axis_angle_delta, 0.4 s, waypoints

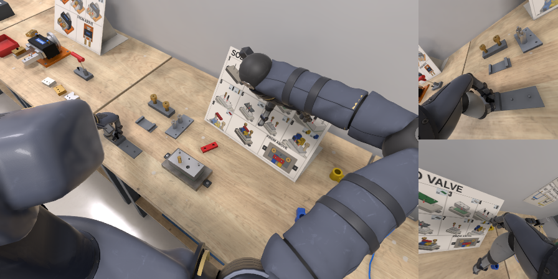R 543 -255 252, 0 0 -100, 50 -87 0, 96, tips 15 -12 123, 21 106 124, 4 106 125, -13 107 122, -28 104 102. L 531 310 33, 0 0 -100, -100 8 0, 6, tips 15 -33 125, 24 -54 126, 6 -55 125, -10 -40 66, -21 -39 59. Base. Camera 22 -191 799, 59 16 -79, 23 -97 -3

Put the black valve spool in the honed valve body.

right position: 0.0 0.0 0.0
left position: 0.0 0.0 0.6; gripper: 0.0; thumb: 0.0 -0.9 -0.2; index: -0.2 0.2 -0.1; middle: 0.0 0.5 -0.1; ring: 0.0 0.0 -0.3; little: 0.1 0.0 -0.3
base: 0.0 0.0 0.1
